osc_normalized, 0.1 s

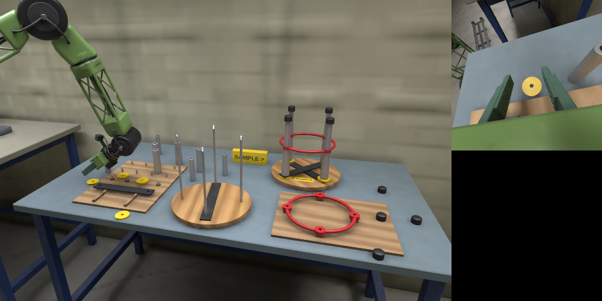R 655 327 50, -69 42 -59, 52 86 1, 56. Base. Camera 917 -925 584, 22 90 -37, 97 -25 -2

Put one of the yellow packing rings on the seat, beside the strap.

[-0.002, 0.000, 0.000, 0.000, 0.000, 0.000, -0.07, 0.000, 0.000, 0.000]
